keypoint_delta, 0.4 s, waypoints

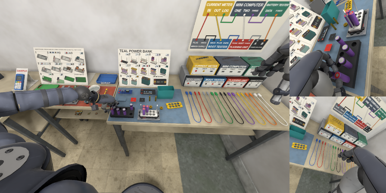R 316 180 223, 0 100 0, 34 0 94, 96, tips 15 -12 123, 21 106 124, 4 106 125, -13 107 122, -28 104 102. L -212 564 435, 0 100 0, -80 0 -61, 7, tips 18 -31 107, 18 -63 108, 7 -43 74, -10 -40 66, -21 -39 59. Base. Camera 620, 0 71 70, 100 0 0

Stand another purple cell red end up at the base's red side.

R500500500 L500500500506500504494500496t500494497i501508496m500500497r500500497l500500498 B500500500
